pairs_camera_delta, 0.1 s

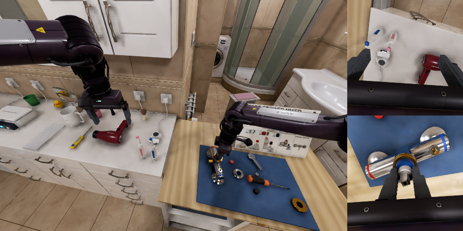R 243 200 672, 0 75 67, -31 63 -71, 22. L -227 20 478, 0 75 66, -100 0 0, 110. Base. Camera 733, 0 -75 -66

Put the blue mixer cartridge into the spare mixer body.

R: position x=+0 y=+5 z=+3 rotation rx=+0.0 ry=+0.0 rz=-0.1 grip=-22 | L: position x=+0 y=+0 z=+0 | base forward=+0 left=+0 turn_left=+0.0
